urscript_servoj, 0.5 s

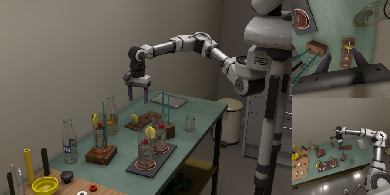R joints 37 107 -89 101 -72 87 -32, 725 133 1012, -1 1 -100, 100 9 0, 66. Torso joints 652. Base. Camera -78 1536 1701, 44 -81 -39, -88 -47 -1
servoj([0.6427, 1.8693, -1.5543, 1.7580, -1.2635, 1.5214, -0.5510])
rq_move(101)
set_torso([0.652])
set_base([0.000, 0.000, 0.0000])

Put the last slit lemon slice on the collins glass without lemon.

servoj([0.6413, 1.8199, -1.6590, 1.6818, -1.3202, 1.4488, -0.3330])
set_base([0.000, 0.000, 0.0001])
